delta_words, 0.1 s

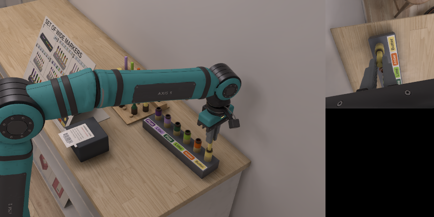R 197 828 831, 0 100 0, -75 0 -66, 12. Base. Camera 971, 3 65 76, 100 -5 0

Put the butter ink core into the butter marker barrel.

R down 29 close 2 B500500500
